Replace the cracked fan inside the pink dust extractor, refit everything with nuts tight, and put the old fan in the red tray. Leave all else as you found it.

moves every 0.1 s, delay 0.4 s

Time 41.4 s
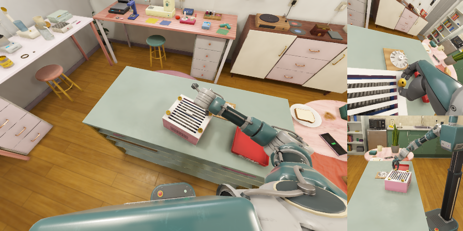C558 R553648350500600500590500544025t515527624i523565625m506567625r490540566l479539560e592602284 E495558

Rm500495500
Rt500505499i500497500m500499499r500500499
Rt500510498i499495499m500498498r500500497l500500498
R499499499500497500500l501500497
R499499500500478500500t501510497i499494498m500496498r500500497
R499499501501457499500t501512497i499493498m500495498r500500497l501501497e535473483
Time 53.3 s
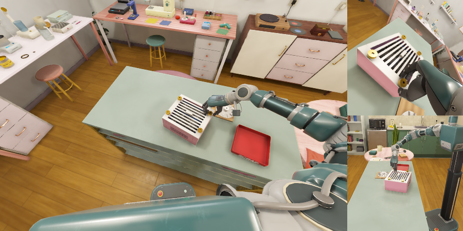C558 R552648350501600500414501550031t515524624i524570626m506570625r490540565l478540558e614572275 E495558

R499500499500537500500e496527488
R500499500500540500500e492531492
R500499500500545500500
R500499500500551500500
R500500500500554500500
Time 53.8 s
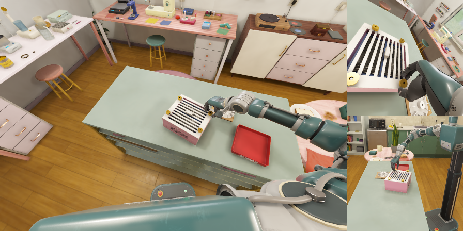C558 R552648350500600499458501591031t515524624i524570626m506570625r490540566l478539559e615577269 E495558

R500500499500555500500i500497500m500499500
R500500499499555499500t500504500i500493500m500495500e459537524
R499500498499555499500m500495500
R498500498499540499500t499504500i500493499m500495500
R498500498499518499500t500499500i500493500m500495500
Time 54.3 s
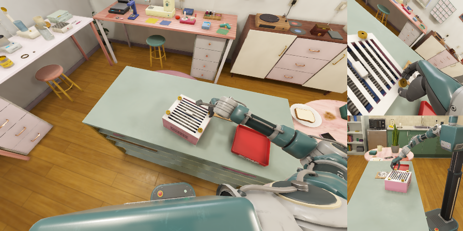C558 R553647351499600500534500594031t515524624i524570626m506570625r490540566l478539559e607592272 E495558

Ri500498500m500495500
Rm500495500
R498500499499500500500i499500499m500495500
Rt500502500i499497499m500499500
R498500499t500506499i499494499m500498498r500500499
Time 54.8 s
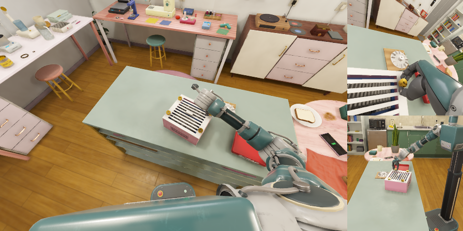C558 R553648350500600500590500544022t515525624i525562626m506563625r490540566l478539559e590607280 E495558

R498500499500484500500t501510498i499493498m500496497r500500497l501500497
R498500499501462500500t501512497i499492497m499494497e534477484
R498500499501449500500t501510498i499492498r500500497
R498499499501446500500t501507499i499494499m500496499r500500497l501501498
R497499499500446500500t501508498i499493498r500500497l501501498
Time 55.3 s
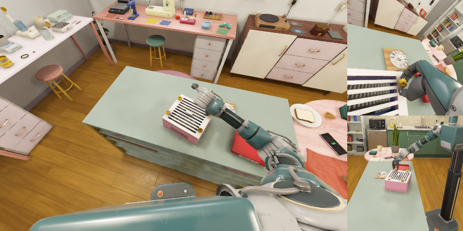C558 R553648350500600500589500546020t515526624i524561626m506560625r490540566l478539559e591606280 E495558

R497500498500446500500t501510497i498492497m500496498r500500497l500500498
R497500498501449500500t501511497m500495497r500500497l500500498e524460489
R497500497501453500500l500500498e518460499
R497500497500457500500t502510498m500494498r500501498l500501498e512463506
R498500498500463501500e506470510
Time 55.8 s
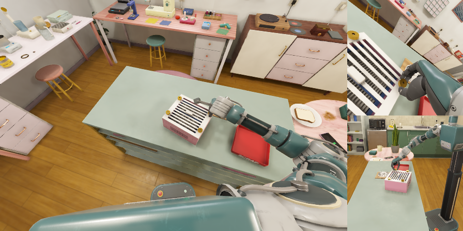C558 R553648351501600499517501599018t515527624i524561626m506560625r490540561l479540555e610587269 E495558

R498500498500468501500e502478511
R498500498500470500500m500495498r499501499l500501499
R499500498500469499500
R499500498500467500500
R498500498500466500500r500501499
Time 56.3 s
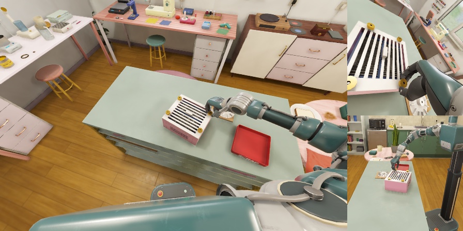C558 R552648350500600500442500582018t514527624i523561626m506560625r490541558l479541552e615570272 E495558

R498500497500461500500
R499500497500454499500
R499500497500448499500t502510498m500496499r500501499e476512533
R499500497500446500500t502511498
R499499498500446500500
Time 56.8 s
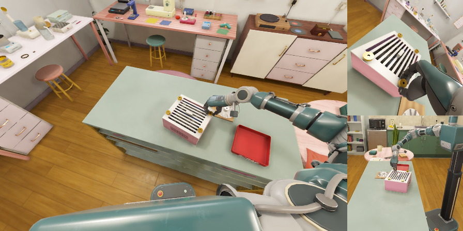C558 R552648350500600500406500535018t515527624i524561626m506560625r490542556l478542551e612573279 E495558

R500499498500446499500t501510498i499493498e466505537
R500500498500445498500t501512497i499492498
R500500498501445499500
R500499498500458499500t500506499i499496499m500498499e477497521
R500499499500479499500t499500500i499500500m500501500
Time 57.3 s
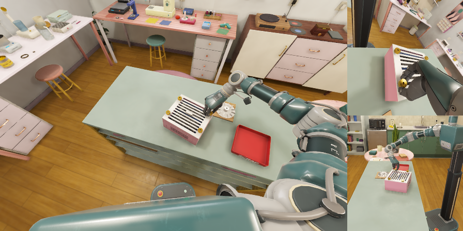C558 R552647350499600500417499444018t515526624i523560626m507559625r490543556l478542551e597578296 E495558

R500500499500493499500t500499500i500501500
Rt500498500i500501500m500502500
R499500499500511500500t500498500i500502500m500502500
R499500499500532500500t500497500i500503500m500503500
R499499499500548500500t500496500i500507499m500509500r500499504l500498502
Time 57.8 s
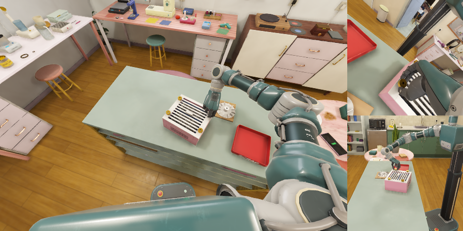C558 R553647349500600500473500404020t516526625i523562626m507560626r490543556l478542551e589577305 E495558

R499498499501554500500t500499500l501497503e531498471
R499498499501555500500t500501500m500505500r500498507l500499504
R499499500500555501500t500502500l500500503
R499499500500555501500r500501503l500500502
R499499500501555501500r500500502l500500502e528486465
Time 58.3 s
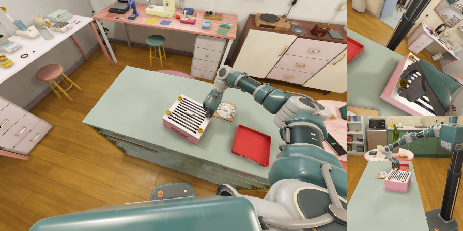C558 R552647349500600500431500428031t515521625i524567626m507567626r490542558l478540552e597578296 E495558

R499498500501550501500r500500502
R499498499501542501500r500499502l501500502
R498499499501537501500
R498500499500535501500l500500502
R499499499500533501500
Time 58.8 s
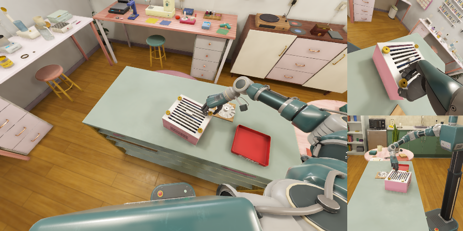C558 R552648350501600499401501510032t516523625i524570625m507570626r490541564l478539556e610574282 E495558

R498499499500532501500l500500501e503507488
R499499499500532500500e500517488
R499500499500536500500e497526488
R500499500500540500500e493533489
R500499500500544500500
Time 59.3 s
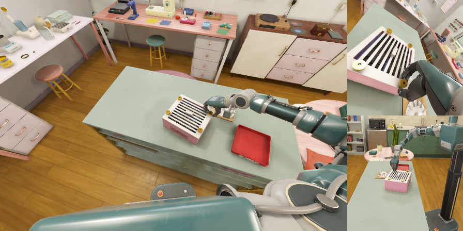C558 R552648350500600500434500576032t516523625i524570625m507570626r490540566l478539559e616570272 E495558

R501499500500549500500
R500499500500553500500
R500500499500555500500
R499500499499555499500t500506500i500496500m500494500
R499500499499554499500
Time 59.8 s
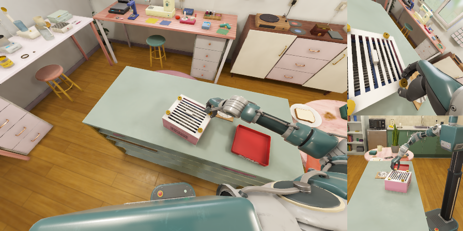C558 R552648350499600499500501600032t516523625i524570625m507570626r490540566l478539559e611586270 E495558

R498500498499544499500t499505500i500496500m500494500
R499500498499524499500t500500499i500496500m500494500
R499499499499508499500i500496500m500494499
R499499499i500495500m500499499
R498499499500500500500i500495500
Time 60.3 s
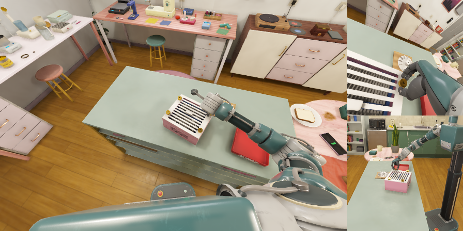C558 R553648350499600501583500555024t515527625i524566625m507565626r490540566l478539559e591606279 E495558

R498499499t500502500i500499500m500498499
Rt500507499i499498499m499495499r500500499l500500499
R498500499500490500500r500500497l501500497
R498500500500469500500t501507499i499496499m500495499e528481488
R498499500500453500500r500500497l501500497
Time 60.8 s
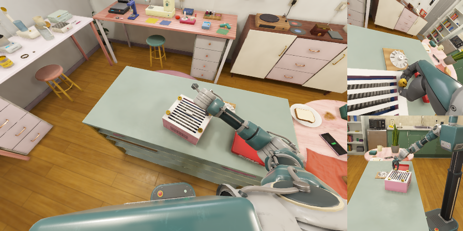C558 R553648350500600500590500543021t515526624i524562626m507562625r490540566l478539559e589607281 E495558

R498499499500447500500r500500497
R498500499501447500500l500500498
R497500499501447500500t500508498i500495498r500500497l500500498
R497500498501448500500m500495498l500501498
R497500498500451500500t499509498r500501497l500501498e520461495
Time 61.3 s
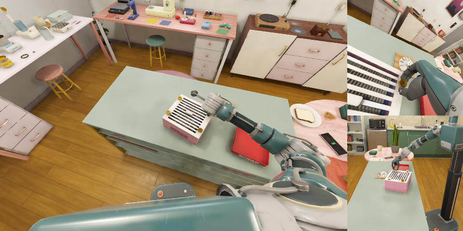C558 R553648351500600499551501586019t516527624i523562626m506560626r490540562l479539556e602597274 E495558

R496500498500455501500l500501498e514461505
R497500498500461501500t500508498e509467509
R498500498501467501500t502508498r499501499l500501499
R498500498500469500500
R499500498500468500500
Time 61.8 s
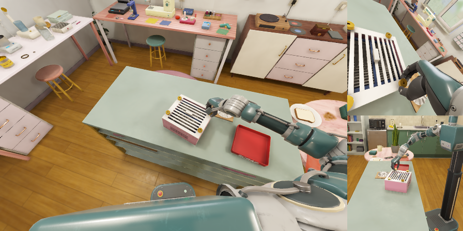C558 R552648350501600499462501593019t514528624i524562625m507561626r490541558l479541552e614577269 E495558

R498500498500467500500r500501499
R498499498500466500500
R498499498500461500500
R498500497500454500500
R498500497501448500500e476513532
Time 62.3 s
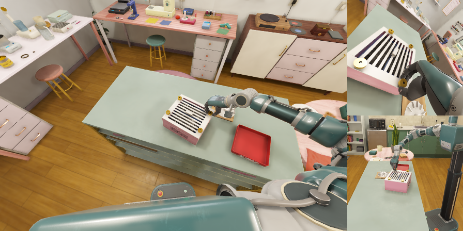C558 R552648350500600500420500560019t515527624i524562625m507560626r490542557l478542551e615572273 E495558

R499499497501446499500
R499499497500446499500
R499500497500447499500e467504538
R500499498500447499500
R500499498500446499500e469495532
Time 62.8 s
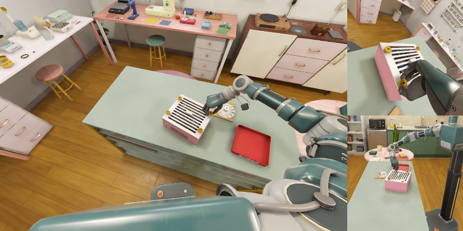C558 R552648350500600501404500473019t515527624i524562625m507560625r490542556l478542551e604579287 E495558

R500499498500458499500t499510498r500501500
R500499499500478499500
R500499499
R500497498
hold
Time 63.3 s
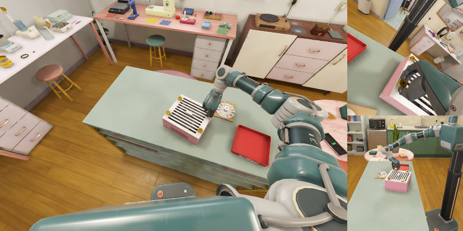C558 R552647349499600500463499407019t516527624i524561625m507559625r490543556l478542551e590579303 E495558

R499496499
hold
hold
hold
hold
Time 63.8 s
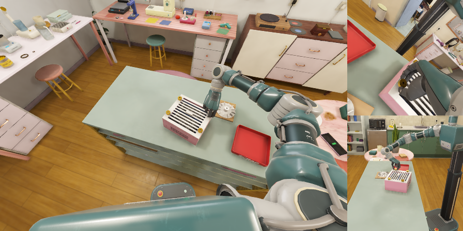C558 R552647349500600500469499405019t515527624i524561625m507560626r490543556l478542551e589578304 E495558

R500499499t500505499i499498500m500497499
R500501499t500499500i500499500m500499500
Ri500501500m500501500
R499501499500503500500t500498500i500502500m500502500
R499501499500522500500t500498500i500503500m500503500
R499501499500542500500t500497500i500503500m500503500
R500500498500551500500t500497500i500505500m500508500r500498503l500499501e529500473
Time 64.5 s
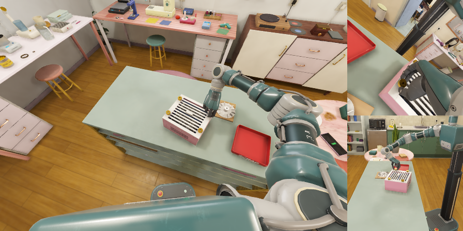C558 R552647349500600500468500405020t515526624i524562625m507560626r490543556l478542551e589578304 E495558

R499499498500553500500t500499500m500507499r500497504l501497503
R498499499500554500500t500501500i500503500r500498507l501498505
R498499500500554501500l500499503
R499499500501554501500r500500504l500500502e529487463
R499499499501553501500l500500502
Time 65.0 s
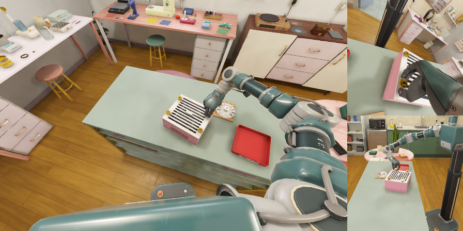C558 R552647349500600500421500439030t515522624i524568625m507567626r490542558l478541552e596579297 E495558

R499498499501546501500r500500502
R499499499501539501500l501500502
R498499499500535501500
R498500498500533501500l500500502
R498499498500532501500l500500501e504502489
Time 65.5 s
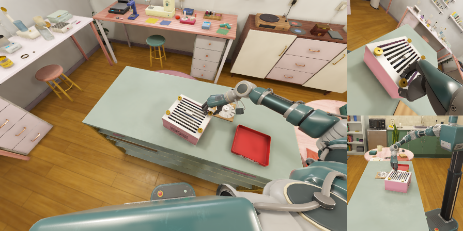C558 R552648350501600500407501538031t515524624i524570625m507570625r490540565l478539557e613573277 E495558

R498499499500532501500e501513488
R499500499500535500500e497525487
R500500499500540500500e493530490
R501499500500545500500
R501498501500550500500
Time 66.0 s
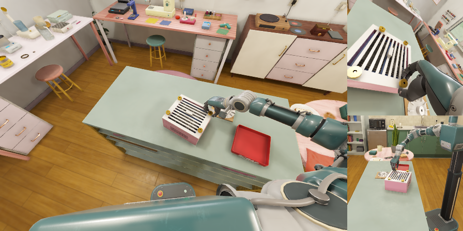C558 R552648350500600499446500584031t515524624i524570625m507570625r490540566l479539559e616573271 E495558

R500499500500553500500
R499500499500554500500
R499500499499554499500t500504500i500496500m499497500
R500499499499554499500t500505500i500495500m499495500
R499499498499547500500t500505500i499494500e460526523
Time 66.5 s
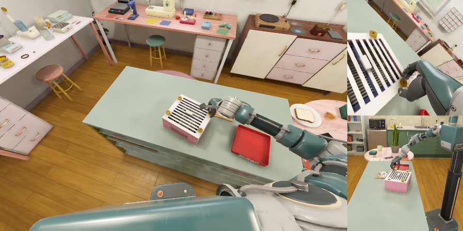C558 R553648351499600500517500598031t515524624i524570625m507570625r490540566l479539559e611586269 E495558

R499500498499528499500t500499500i499494500m500496500
R499500499499510499500t500499500i500494500m500496500
Ri500499500m500496501
Rm500496500
Rm500495500
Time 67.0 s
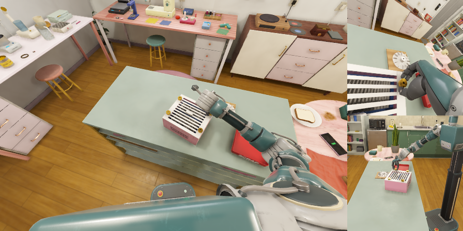C558 R553647350500600501589500545023t514526625i524563626m506565625r490540566l479539559e590607280 E495558

Rm500494500
Rt501505499i500497499m500498499
Rt501510498i499495498m500497497r500500497l500501498
R498499499500484500500l501500497
R498499500500461500500i499495499m500496498r500500497l501500497
R498499499501447500500t501507499r500500497l501500498
